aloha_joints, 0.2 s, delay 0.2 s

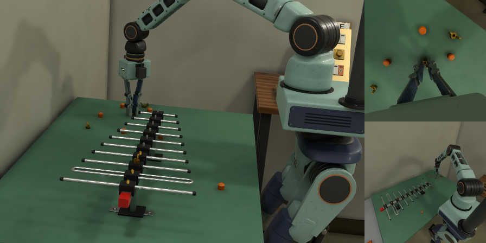R joints 35 66 9 66 -12 48 23, 570 -317 21, 0 -1 -100, -73 -69 0, 14. Torso joints 399. Base. Camera 275 1578 658, 6 -94 -33, -99 -9 8
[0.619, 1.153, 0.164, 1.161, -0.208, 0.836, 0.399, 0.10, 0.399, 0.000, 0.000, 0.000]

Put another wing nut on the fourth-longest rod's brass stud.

[0.602, 1.006, 0.194, 1.328, -0.227, 0.822, 0.339, 0.00, 0.399, 0.000, 0.000, 0.000]
